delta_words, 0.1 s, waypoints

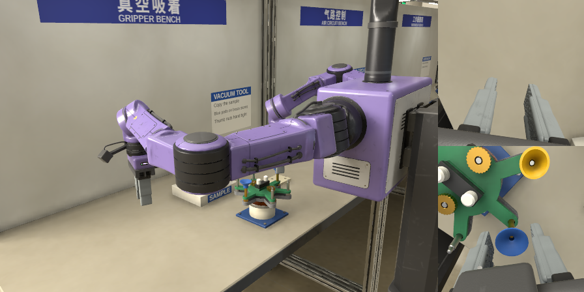R 192 430 1167, 0 100 0, -16 0 99, 47. L -207 388 853, 0 100 0, -41 0 91, 35. Base. Camera 585, -1 29 96, 100 3 0

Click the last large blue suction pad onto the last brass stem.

R right 1 up 10 tipaway 0 L right 1 B500500501
